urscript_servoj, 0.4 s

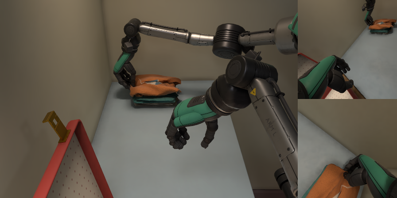R joints 67 43 -27 47 49 -86 -9, 593 -487 61, -40 3 -92, 91 -5 -40, 0, tips 17 45 121, 23 58 126, 4 54 124, -13 51 122, -27 53 109. L joints 85 45 -67 130 64 -80 55, 423 23 203, -5 -8 -100, -88 47 1, 29, tips 15 -25 124, 21 -69 125, 4 -69 125, -13 -69 122, -27 -71 109. Torso joints 212. Base. Camera 498 539 630, 3 -85 -53, -100 0 -5
servoj([1.1710, 0.7450, -0.4760, 0.8169, 0.8469, -1.5008, -0.1629]) # right
rq_move(255) # right
set_thumb([0.017, 0.045, 0.121]) # right
set_index([0.023, 0.058, 0.126]) # right
set_middle([0.004, 0.054, 0.124]) # right
set_ring([-0.013, 0.051, 0.122]) # right
set_little([-0.027, 0.053, 0.109]) # right
servoj([1.4872, 0.7889, -1.1656, 2.2653, 1.1172, -1.4035, 0.9526]) # left
rq_move(178) # left
set_thumb([0.015, -0.025, 0.124]) # left
set_index([0.021, -0.069, 0.125]) # left
set_middle([0.004, -0.069, 0.125]) # left
set_ring([-0.013, -0.069, 0.122]) # left
set_little([-0.027, -0.071, 0.109]) # left
set_torso([0.212])
set_base([0.000, 0.000, 0.0000])

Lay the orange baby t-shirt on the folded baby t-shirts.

servoj([1.1429, 0.7549, -0.4602, 0.8539, 0.8534, -1.4656, -0.1515]) # right
set_thumb([0.016, 0.047, 0.121]) # right
set_index([0.021, 0.051, 0.123]) # right
set_middle([0.004, 0.055, 0.124]) # right
set_ring([-0.013, 0.056, 0.122]) # right
set_little([-0.027, 0.057, 0.109]) # right
set_ring([-0.012, -0.069, 0.122]) # left
set_base([0.000, 0.000, -0.0001])
